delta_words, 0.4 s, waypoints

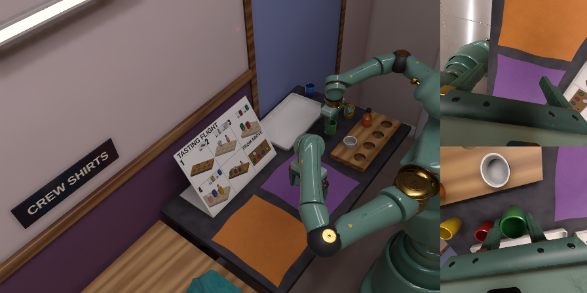R 327 1172 1277, -1 100 1, -66 0 -75, 45. L 165 1088 871, 0 100 -1, -74 1 68, 110. Base. Camera 1276, -9 69 71, 99 12 0

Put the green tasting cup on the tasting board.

R right 86 up 4 near 113 tipright 1 close 6 L right 0 B500500500
